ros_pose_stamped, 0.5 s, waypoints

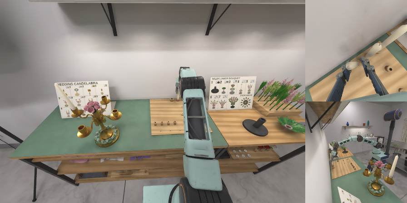R 802 -164 115, 39 -13 -91, -33 -94 0, 38. Base. Camera 5 131 676, 77 -3 -64, -4 -100 0
pose: {position: {x: 0.8018, y: -0.1639, z: 0.1153}, orientation: {x: 0.964, y: -0.164, z: 0.207, w: 0.035}}
gripper: {position: 0.0380}
base: {forward: 0.0000, left: 0.0000, turn_left: 0.000}

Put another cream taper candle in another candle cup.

pose: {position: {x: 0.8021, y: -0.1642, z: 0.1147}, orientation: {x: 0.964, y: -0.164, z: 0.207, w: 0.035}}
gripper: {position: 0.0080}
base: {forward: -0.0006, left: 0.0000, turn_left: 0.000}
